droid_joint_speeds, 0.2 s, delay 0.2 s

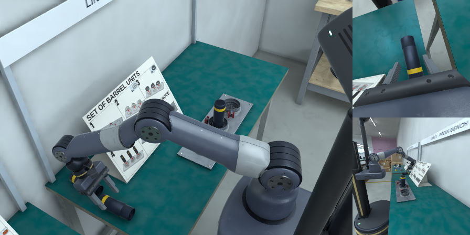R joints -20 76 39 10 98 15, 535 210 61, -57 -3 -82, -5 100 0, 62. Torso joints 544. Base. Camera -5 666 1069, 37 -62 -69, -86 -50 -1

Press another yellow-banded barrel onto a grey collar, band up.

[0.01, 0.13, -0.07, 0.00, -0.06, -0.02, 0.43, 0.000, 0.000, 0.000, 0.00]
